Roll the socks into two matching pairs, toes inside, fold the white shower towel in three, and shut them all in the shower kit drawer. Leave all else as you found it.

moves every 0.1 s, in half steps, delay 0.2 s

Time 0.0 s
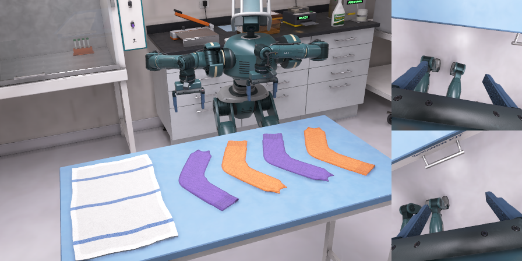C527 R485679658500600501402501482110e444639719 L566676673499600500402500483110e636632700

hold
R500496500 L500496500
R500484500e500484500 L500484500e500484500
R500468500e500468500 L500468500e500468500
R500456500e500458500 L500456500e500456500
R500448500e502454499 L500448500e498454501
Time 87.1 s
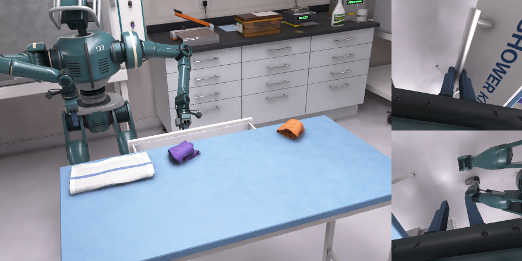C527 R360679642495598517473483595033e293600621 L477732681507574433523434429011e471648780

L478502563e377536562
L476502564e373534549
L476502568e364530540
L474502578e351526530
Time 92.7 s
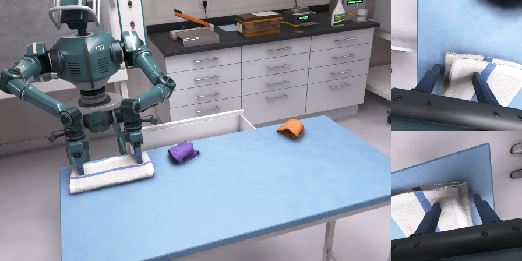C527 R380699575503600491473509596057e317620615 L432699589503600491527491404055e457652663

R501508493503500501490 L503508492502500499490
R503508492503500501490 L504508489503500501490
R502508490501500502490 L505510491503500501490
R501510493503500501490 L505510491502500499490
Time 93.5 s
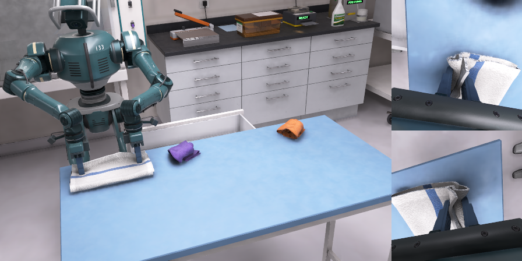C527 R381699570503600491474510596016e321622615 L433698584503600491527491404014e454650661

R499492498503500501493 L503494497502500499495
R499476498503500501494 L504478498502500499495
R499478498500500500494 L502478499500500500495
R500488500500500500495
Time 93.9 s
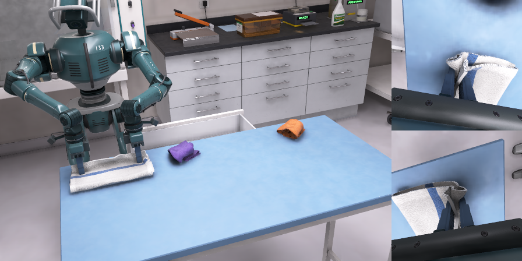C527 R382698570502600492473509596010e321621615 L433697584503600492527491404009e454649660

R498498501500500500495
R500500500500500500495
hold
hold
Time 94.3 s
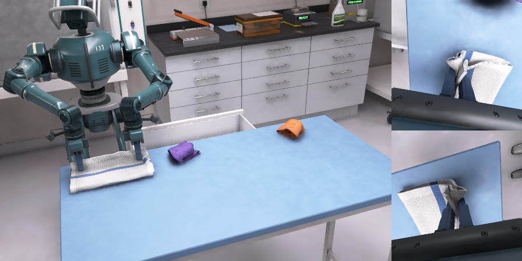C527 R381695570502600492473509596010e320620615 L433695584503600492527491404009e454648660

hold
R502468490500498500500 L502466490500498500500
R505432482500496500500 L505430482500496500500e485466482
R505402482 L505400482500496500500
R503394492500496500500 L503392492500496500500
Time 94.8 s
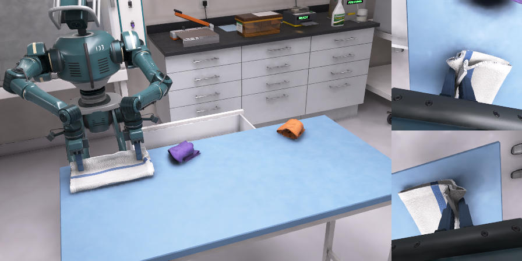C527 R382689568502600492472509596010e321617615 L434688582503600492528491404009e453644658

R498388505 L498386505
R493394523e480434514 L492394526
R485414553e456436514 L484416556e542470516
R477442581e434446514 L474444584e565478532
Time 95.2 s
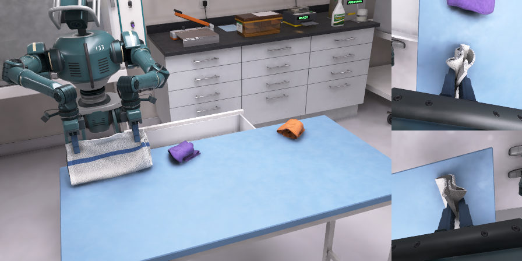C527 R382669568503600492470509595010e319606617 L434668582503600492529491405009e454633656

R472470598 L469472602e575482545
R469490606 L466492610e572478548
R468502609 L465502612e566472549
R469502606e467490509 L466504610e556464547
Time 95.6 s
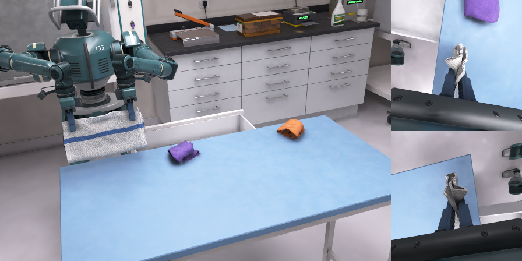C527 R376658588503600491470509595010e305596620 L427657603504599491529490405009e468629664

R473502596e455484516 L470504599e543458542
R477502576 L475502581e530458532
R487502543 L486502546e518474520
R496502515 L494502516
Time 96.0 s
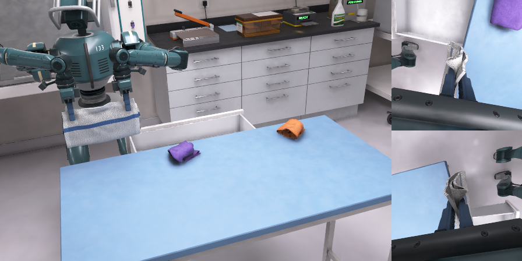C527 R370658608502600491470509595010e295592624 L421657623504600491529490405009e477620673

hold
R500502500
hold
hold
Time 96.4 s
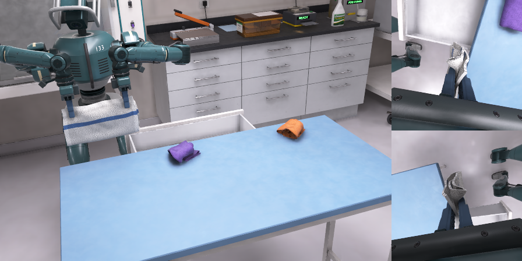C527 R369658610502600492470508595010e294592624 L421657625504600492529491405009e478619674

hold
B501501500
B501503500
B500506500
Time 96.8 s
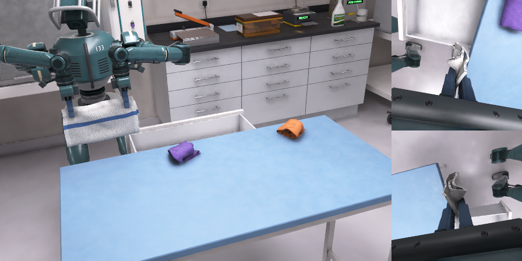C527 R369658610502600492470508595010e294592624 L421657625504600492529491405009e478619674

B499510500
B500513500
B500516500
B500519500
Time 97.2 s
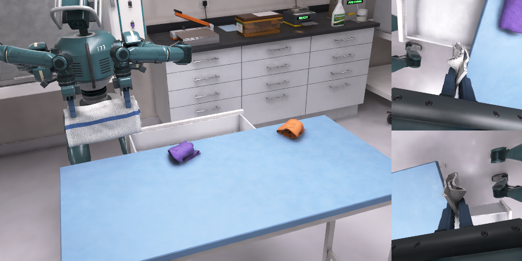C527 R372658611502600492470508595010e298592625 L423657626504600492529491405009e481619675

B500522500
L501500502 B500524500
B500526500
B500529500
